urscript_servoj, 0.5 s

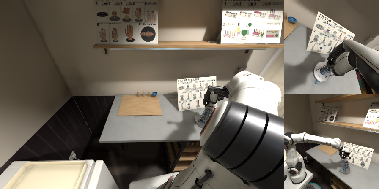R joints 55 0 103 12 52 -56, 455 -409 1105, 3 -2 -100, 90 -43 4, 16, tips 20 47 176, 34 84 178, 9 85 178, -14 61 79, -31 59 72. Torso joints 469. Base. Camera 27 140 1553, 81 -14 -57, -17 -99 0
servoj([0.9565, -0.0042, 1.7952, 0.2059, 0.9137, -0.9801])
rq_move(225)
set_thumb([0.020, 0.047, 0.176])
set_index([0.034, 0.084, 0.178])
set_middle([0.009, 0.085, 0.178])
set_ring([-0.014, 0.061, 0.079])
set_little([-0.031, 0.059, 0.072])
set_torso([0.469])
set_base([0.000, 0.000, 0.0000])

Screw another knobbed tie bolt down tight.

servoj([0.9520, -0.0134, 1.8068, 0.1992, 0.8900, -0.9346])
rq_move(251)
set_thumb([0.022, 0.050, 0.175])
set_index([0.033, 0.082, 0.177])
set_middle([0.009, 0.083, 0.177])
set_little([-0.030, 0.059, 0.072])
